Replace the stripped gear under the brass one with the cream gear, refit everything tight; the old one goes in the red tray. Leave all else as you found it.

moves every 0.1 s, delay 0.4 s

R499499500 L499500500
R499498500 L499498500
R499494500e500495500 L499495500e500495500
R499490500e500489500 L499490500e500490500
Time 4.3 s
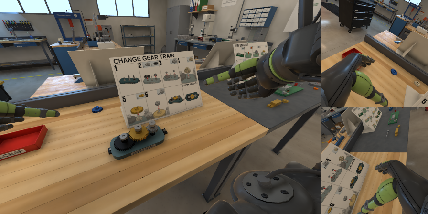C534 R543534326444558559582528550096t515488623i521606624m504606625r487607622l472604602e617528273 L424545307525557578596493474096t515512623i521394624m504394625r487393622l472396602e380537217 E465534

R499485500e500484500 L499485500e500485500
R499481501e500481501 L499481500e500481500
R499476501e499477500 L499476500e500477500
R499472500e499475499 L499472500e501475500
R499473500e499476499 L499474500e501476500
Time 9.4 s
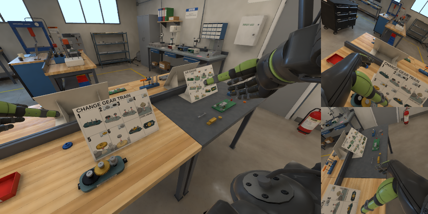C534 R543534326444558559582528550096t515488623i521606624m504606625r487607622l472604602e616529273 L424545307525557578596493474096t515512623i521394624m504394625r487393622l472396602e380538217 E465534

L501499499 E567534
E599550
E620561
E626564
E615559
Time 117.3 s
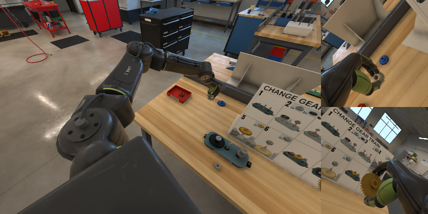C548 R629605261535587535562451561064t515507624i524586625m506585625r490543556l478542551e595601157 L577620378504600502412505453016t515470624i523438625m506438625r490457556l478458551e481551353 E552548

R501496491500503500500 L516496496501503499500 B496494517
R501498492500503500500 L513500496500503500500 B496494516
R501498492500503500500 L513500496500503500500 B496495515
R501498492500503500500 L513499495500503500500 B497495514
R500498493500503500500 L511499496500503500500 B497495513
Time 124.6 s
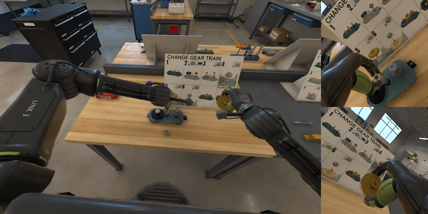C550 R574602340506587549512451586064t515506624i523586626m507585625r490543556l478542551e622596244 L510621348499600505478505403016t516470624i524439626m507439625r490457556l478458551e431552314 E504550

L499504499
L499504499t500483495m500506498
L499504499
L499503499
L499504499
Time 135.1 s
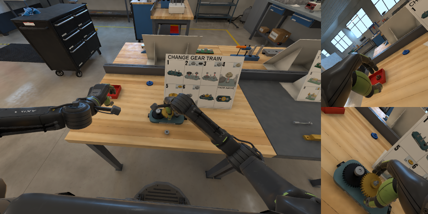C550 R511633348497600503483496599067t515505624i523587625m507587625r490543556l478542551e576611281 L444602345499587550502550413034t515478624i523428626m506428626r490459566l479461559e377551270 E504550

R499491473499485499500t500505500i500496500m500496500r500500505l501499506
R498498470499483499500t500505500i500495500m500495500
R498499469499482499500t499510500i500489500m500489500
R498499469499482499500t500504500i500498500m500498500
R498502470499483499500t500511499i500496500m500496499r500500498l500501498
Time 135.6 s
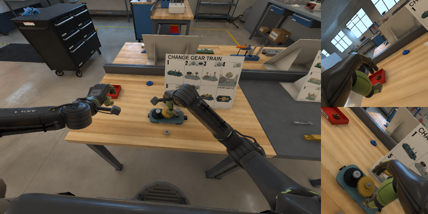C550 R511619345497600503477496597075t515502624i523591625m507591625r490540563l479539556e577607285 L444602345499587550502550413034t515478624i523428626m506428626r490459566l479461559e377551270 E504550

R498513474499486499500t500503500i500495500m500495500r500499500l500500501
R499525479499489499500t500503500i500495500m500495500l500500501
R500528488499493499500t500503500i500495500m500496500r500500501
R501524495500497500500t500501500i500499500m499500500
R501515499t500508499i500495499m500496499r500501499l500500499
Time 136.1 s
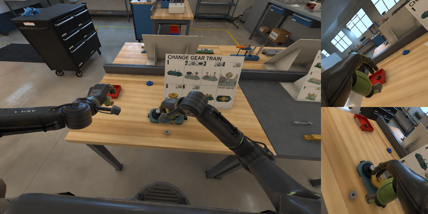C550 R509619328499600501445499583054t515514624i523583625m507583625r490541565l479539559e584608280 L444602345499587550502550413034t515478624i523428626m506428626r490459566l479461559e376551270 E504550

Rt500502500i500497500m500496500r500500501l501500500
Rt500506500i500496500m500497500r500500499l500500499
Rt500498501i500500501m500499501r500500501l500500501
R501500499
R502511498i500501500
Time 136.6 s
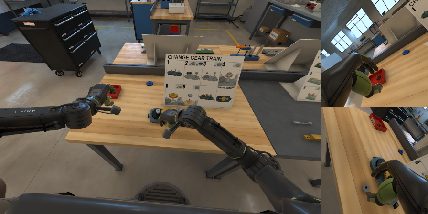C550 R509631322500600500436500577042t515519624i523576625m506577625r490540566l479539560e588612273 L444602345499587550502550413034t515478624i523428626m506428626r490459566l479461559e376551270 E504550

R503522498t500499500
R503523498l500500499
R502519499
R501511499
hold
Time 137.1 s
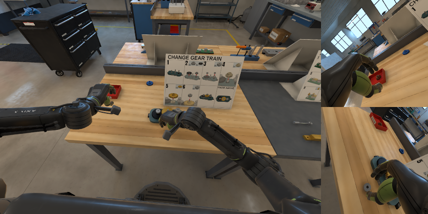C550 R509634322500600500436500577038t515520625i523574626m506574625r490540566l479539560e588613272 L444602345499587550502550413034t515478624i523428626m506428626r490459566l479461559e377551270 E504550

hold
Rt500507500i500494500m500494500
Rt500513500i500488500m500488500
Ri500488500m500488500
Rt500505499i500497499m500497499r500500499
Rt501509497i499497499m500497498r500500497l501500498
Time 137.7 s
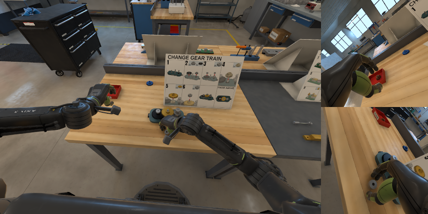C550 R509641322500600500436500577038t515520625i523574625m506574625r490540566l478539559e589615268 L444602346499587550502550413034t515478624i523428626m506428626r490459566l479461559e376551270 E504550

Rt501515495i499495498m499495497
Ri499494498r500500497l501501497
Ri499492497m500492497r500500497
R501499499500501500500i499492498r500500497l500500498
Rr500500497l500500498
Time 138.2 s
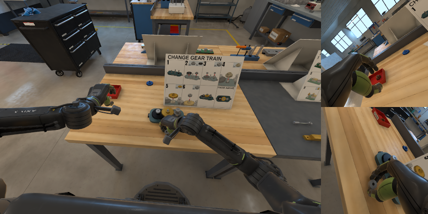C550 R510641322500600500436500577021t515529625i524565625m506565626r490540566l478539559e589615268 L444602346499587550502550413034t515478624i523428626m506428626r490459566l479461559e376551270 E504550

R501499499500500500500r500500497l500500498
hold
Rr500501497l500501498
hold
hold
